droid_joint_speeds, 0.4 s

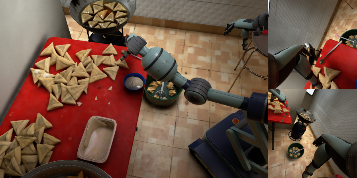R joints 108 10 -82 110 -107 100 -83, 449 68 180, 0 0 -100, 100 0 0, 96, tips 15 -12 123, 21 106 124, 4 106 125, -13 107 122. L joints 66 25 13 53 32 -84 -86, 740 480 104, 45 30 -84, -58 82 -3, 71, tips 15 12 123, 15 -106 124, 7 -43 75, -10 -41 66. Torso joints 190. Camera 41 903 988, 46 -30 -83, -56 -83 0

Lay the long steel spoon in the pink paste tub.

[0.00, 0.00, 0.00, 0.00, 0.00, 0.00, 0.00, 0.00, 0.000, 0.000, 0.000, 0.000, 0.000, 0.000, 0.000, 0.000, 0.000, 0.000, 0.000, 0.000, 0.07, -0.17, 0.06, -0.05, -0.13, -0.07, -0.16, 0.25, 0.000, 0.000, 0.000, 0.000, 0.000, 0.000, 0.000, 0.000, 0.000, 0.000, 0.000, 0.000, 0.001]
